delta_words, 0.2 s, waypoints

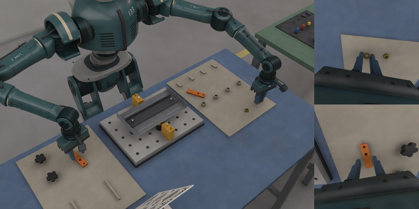R -277 1074 763, 1 100 1, -67 1 -74, 35. L 494 1080 1079, 0 100 0, -86 0 -51, 19. Base. Camera 1971, 2 72 69, 100 -3 0

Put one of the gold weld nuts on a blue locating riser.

R right 0 L left 44 up 27 near 8 tipaway 0 close 19 B500500500
